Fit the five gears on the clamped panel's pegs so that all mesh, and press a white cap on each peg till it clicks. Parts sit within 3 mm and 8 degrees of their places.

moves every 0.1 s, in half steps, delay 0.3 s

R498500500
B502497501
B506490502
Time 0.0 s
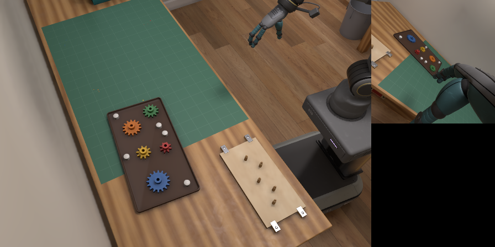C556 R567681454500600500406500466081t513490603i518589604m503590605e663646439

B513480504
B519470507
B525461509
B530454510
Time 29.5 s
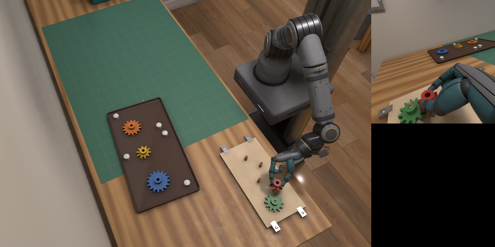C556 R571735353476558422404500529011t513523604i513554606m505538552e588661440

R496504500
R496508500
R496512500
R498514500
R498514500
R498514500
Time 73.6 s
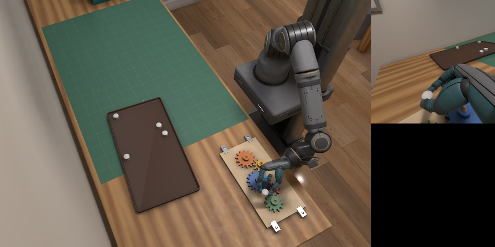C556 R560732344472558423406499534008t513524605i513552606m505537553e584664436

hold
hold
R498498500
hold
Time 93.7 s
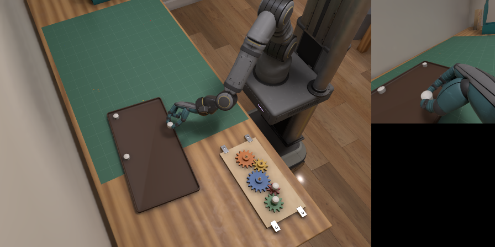C556 R489735409439560448434499575009t513523604i513552606m506538553e569654457

R613490424500476498500
R613494424500476498500
R613498422500474498500
R613500422500474500500
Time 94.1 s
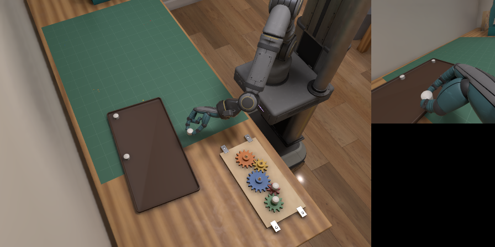C556 R507729397445560442427499568009t513523604i513552606m506538553e576651460

R613500422500474500500
R613500424500474500500
R613502424500474500500
R613506424500476500500
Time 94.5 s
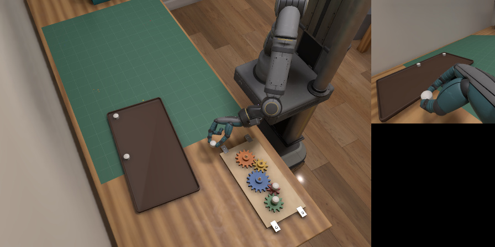C556 R525729384454560435418499557009t513523604i513552606m506538553e580651459

R611518426498480500500
R605532430498484498500
R589544440e517536438
R569546453500494498500
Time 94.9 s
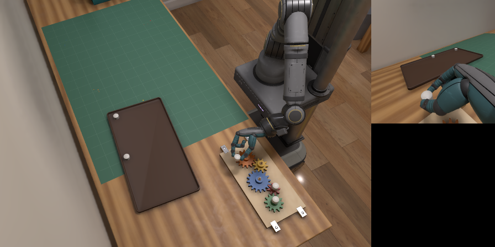C556 R544729372463560429411499546009t513523604i513552606m506538553e582652454

R545536469500496500500
R524520484
hold
hold
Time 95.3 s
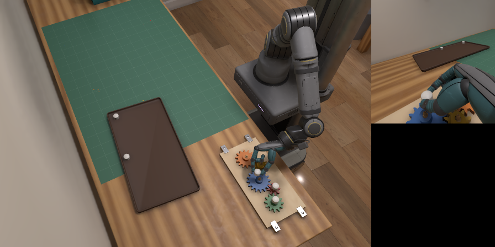C556 R557735363467560427409500541009t513523604i513552606m506538553e585657445

hold
R498500502
hold
R498502502
R496504500
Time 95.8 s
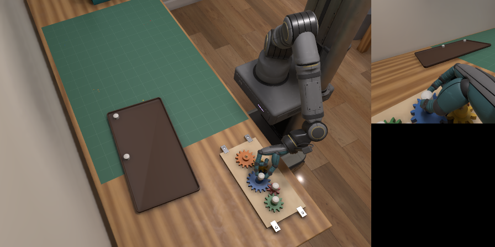C556 R560738361468560427408499540009t513523604i513552606m506538553e585659442

R496508500
R496510500
R498514502
R498514502
R500514502
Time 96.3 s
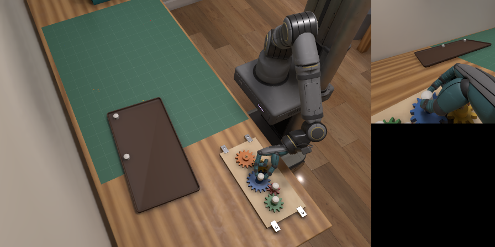C556 R560739361468560427408499540009t513523604i513552606m506538553e585660442

hold
hold
hold
Rt501506498i501494498
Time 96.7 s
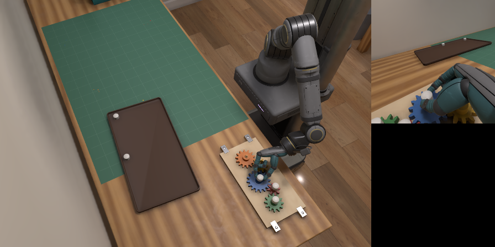C556 R560741361468560427408499540009t513523604i513552606m506538553e585661440

Rt500502500i500498500
Rt500499500i500501500
Rt500499500i500501500
Rt500498500i500502500
Rt500497500i500502500
Rt500495500i500507500m500499501
Rt500496500m500499505
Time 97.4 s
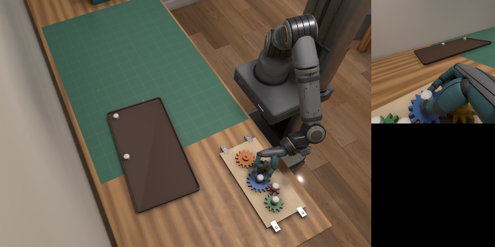C556 R560741361468560427408499540012t513522604i513554606m506538553e585661440

Rt500499500m500498506
Rm499499506
R498494502t499500500m499500505
R494478502
R486458504t500499500
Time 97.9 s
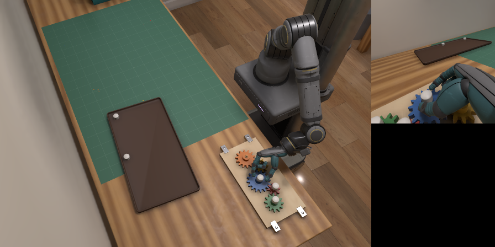C556 R560741361468560427408499540018t513518604i513559606m506537555e585661440

R458446513500504500500m500500501
R428446521500508500500m500500501
R397462532500514500500
R381480536500518500500
